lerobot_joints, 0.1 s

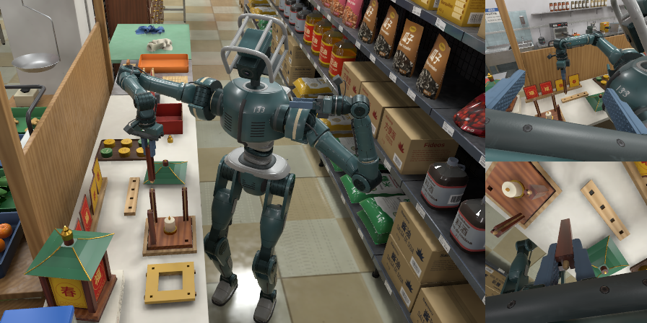R joints 123 60 -108 115 -71 93 50, 393 -260 289, 1 1 -100, 6 -100 -1, 19. L joints 34 61 38 127 -39 76 -21, 236 233 548, 24 -97 -7, -93 -20 -32, 110. Torso joints 456. Base. Camera 1482 619 1154, -76 -35 -55, -43 90 4
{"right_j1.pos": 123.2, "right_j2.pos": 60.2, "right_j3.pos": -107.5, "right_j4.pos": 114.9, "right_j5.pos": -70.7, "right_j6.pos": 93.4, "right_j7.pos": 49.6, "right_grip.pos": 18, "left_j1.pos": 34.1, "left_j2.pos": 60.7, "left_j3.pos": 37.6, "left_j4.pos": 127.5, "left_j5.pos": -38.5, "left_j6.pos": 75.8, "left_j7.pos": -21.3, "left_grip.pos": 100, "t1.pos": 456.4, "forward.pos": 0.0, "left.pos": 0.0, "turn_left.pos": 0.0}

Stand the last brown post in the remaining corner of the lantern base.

{"right_j1.pos": 123.4, "right_j2.pos": 56.5, "right_j3.pos": -105.5, "right_j4.pos": 113.4, "right_j5.pos": -68.5, "right_j6.pos": 94.2, "right_j7.pos": 42.7, "right_grip.pos": 9, "left_j1.pos": 33.9, "left_j2.pos": 60.5, "left_j3.pos": 37.7, "left_j4.pos": 127.5, "left_j5.pos": -38.6, "left_j6.pos": 75.9, "left_j7.pos": -21.3, "left_grip.pos": 100, "t1.pos": 457.0, "forward.pos": -0.2, "left.pos": 0.1, "turn_left.pos": 0.0}
